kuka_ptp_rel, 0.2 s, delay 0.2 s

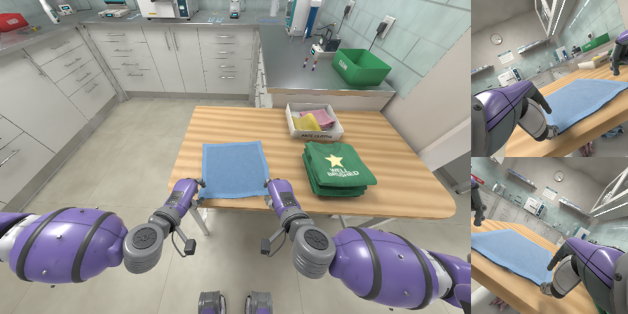R joints 45 53 -77 136 -35 -72 91, 386 -102 841, 46 13 -88, 88 4 47, 16, tips 15 25 124, 15 68 125, 7 44 74, -10 40 66. L joints 78 58 -113 136 -36 -70 114, 386 107 841, 43 -25 -87, -88 8 -46, 16, tips 15 -25 124, 15 -68 125, 7 -44 74, -10 -40 66. Torso joints 434. Base. Head 0 52. Camera 160 0 1310, 62 0 -78, 0 -100 0

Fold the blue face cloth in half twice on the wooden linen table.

R: PTP_REL {A1 5.29, A2 -2.08, A3 3.10, A4 -0.91, A5 12.59, A6 -2.22, A7 -4.29}
R: GRIP(21.0)
R: SET_index({index_x -0.9, index_y 1.2, index_z 0.0})
L: PTP_REL {A1 4.89, A2 -3.36, A3 3.33, A4 -0.28, A5 14.96, A6 -2.88, A7 -5.26}
L: GRIP(21.0)
L: SET_thumb({thumb_x 0.0, thumb_y 0.9, thumb_z 0.0})
L: SET_index({index_x -0.6, index_y -1.3, index_z 0.0})
SET_torso({t1 1.9})
